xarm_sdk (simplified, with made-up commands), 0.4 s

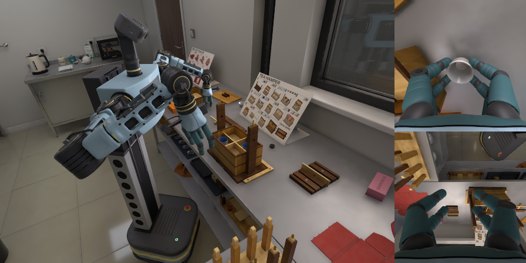R 413 -298 343, 18 15 -97, -67 74 -1, 47, tips 19 -32 131, 19 32 131, -19 32 131, -19 -32 131. L 224 592 36, -5 11 -99, 38 -92 -12, 30, tips 18 23 131, 19 -23 131, -19 -24 131, -19 23 131. Base. Camera 575 -839 753, -25 80 -54, 97 25 -9
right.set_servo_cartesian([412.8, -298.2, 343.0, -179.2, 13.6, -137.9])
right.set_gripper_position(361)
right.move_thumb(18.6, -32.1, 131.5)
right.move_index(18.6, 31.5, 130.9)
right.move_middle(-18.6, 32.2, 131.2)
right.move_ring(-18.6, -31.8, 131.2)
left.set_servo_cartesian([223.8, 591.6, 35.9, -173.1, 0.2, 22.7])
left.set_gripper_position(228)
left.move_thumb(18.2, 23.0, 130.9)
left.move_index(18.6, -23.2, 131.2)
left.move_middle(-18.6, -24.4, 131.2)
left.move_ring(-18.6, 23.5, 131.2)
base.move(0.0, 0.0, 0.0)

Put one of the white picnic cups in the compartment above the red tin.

right.set_servo_cartesian([412.8, -298.4, 343.1, -179.2, 13.6, -137.9])
right.set_gripper_position(363)
right.move_index(18.6, 31.8, 130.9)
right.move_middle(-18.6, 32.5, 131.2)
right.move_ring(-18.6, -32.0, 131.2)
left.set_servo_cartesian([225.9, 588.4, 140.2, -173.1, 0.1, 22.7])
left.set_gripper_position(98)
left.move_thumb(18.2, 13.6, 128.3)
left.move_index(18.6, -8.2, 126.2)
left.move_middle(-18.6, -9.2, 126.6)
left.move_ring(-18.6, 8.5, 126.2)
